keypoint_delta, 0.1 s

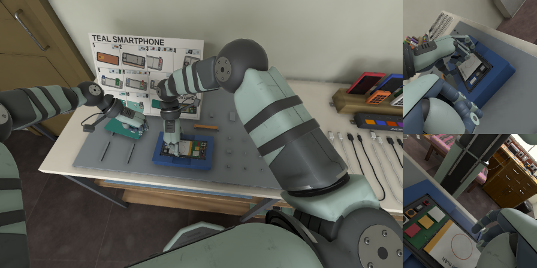R -74 569 313, 15 99 -1, -11 1 -99, 36, tips 12 6 95, 13 73 95, 6 37 62, -8 34 55. L -218 544 348, 1 100 0, -100 1 8, 0, tips 18 -37 67, 14 -40 104, 5 -36 63, -8 -34 56. Base. Head -18 57. Camera 629, 0 84 54, 100 0 0

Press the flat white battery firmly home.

R504499499493501504492500495t500500500i500499500m500500499r500500500 L500500500500500500500500500t500500500i500499501m500500500r500500500 E501500
